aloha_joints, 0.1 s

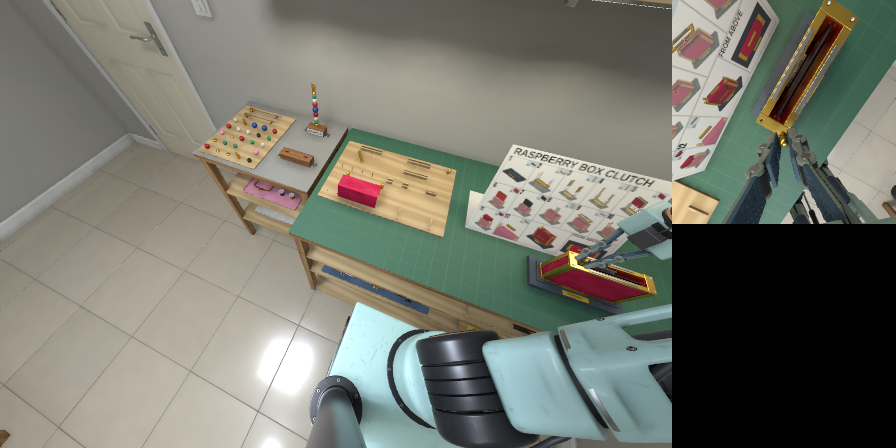R joints 60 41 30 89 -23 56 -159, 454 -349 176, 0 0 -100, -69 -72 0, 13. Torso joints 399. Base. Camera -18 163 719, 48 21 -85, 40 -91 0
[1.042, 0.718, 0.518, 1.551, -0.405, 0.978, -2.777, 0.09, 0.399, 0.000, 0.000, 0.000]

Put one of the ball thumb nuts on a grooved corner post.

[1.036, 0.730, 0.513, 1.558, -0.411, 0.961, -2.768, 0.00, 0.399, 0.000, 0.000, 0.000]
